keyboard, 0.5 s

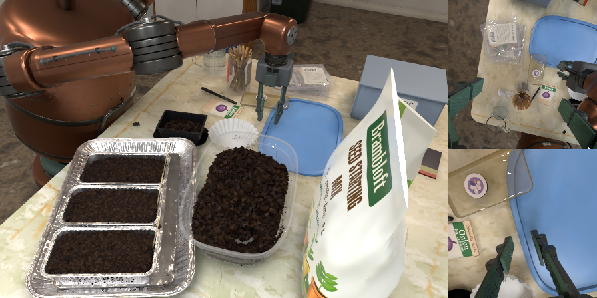R 154 639 895, 0 100 -1, 95 0 -32, 38. L 184 347 1084, 0 100 0, -39 0 -92, 138. Camera 678, 2 66 75, 100 -3 0

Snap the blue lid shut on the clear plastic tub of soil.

R> f11
